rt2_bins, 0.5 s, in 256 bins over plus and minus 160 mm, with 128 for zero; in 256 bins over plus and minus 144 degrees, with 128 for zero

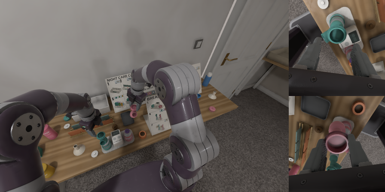R 441 -141 282, 5 15 -99, -85 -51 -12, 42. L 393 92 250, 0 0 -100, 81 -58 0, 58. Base. Camera 17 -31 811, 65 -26 -71, -38 -93 0

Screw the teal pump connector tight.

0 114 141 105 121 129 171 167 128 128 128 128 128 128 98 128 128 128
